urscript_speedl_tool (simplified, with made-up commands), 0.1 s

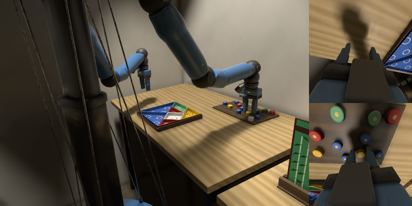R 452 453 1059, 0 100 0, 63 0 -78, 35. L -95 376 1414, 0 100 0, 52 0 -85, 60. Base. Camera 485, -3 33 94, 100 9 0

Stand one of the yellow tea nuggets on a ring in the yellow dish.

right: speedl(in_tool([0.002, 0.002, 0.009, 0.02, 0.03, 0.00]), a=5)
right: rq_move(192)
left: speedl(in_tool([0.000, 0.000, 0.000, 0.00, 0.00, 0.00]), a=5)
left: rq_move(92)
set_base([0.000, 0.000, 0.00])
